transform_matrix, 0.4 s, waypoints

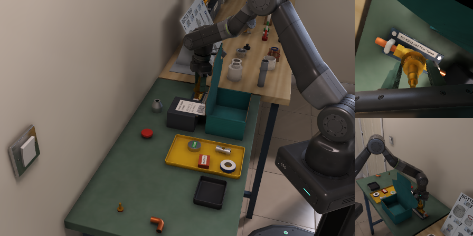R 270 -565 78, 0 0 -100, 5 100 0, 47. Base. Camera 902 676 887, -32 -75 -58, -93 37 4
matrix: -0.999 0.051 0.001 0.270 0.051 0.999 0.002 -0.565 -0.001 0.002 -1.000 0.078; gripper: 0.047
base: 0.000 0.000 0.000

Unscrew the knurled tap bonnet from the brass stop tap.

matrix: -0.739 0.674 0.002 0.270 0.674 0.739 0.003 -0.565 0.001 0.003 -1.000 0.077; gripper: 0.007
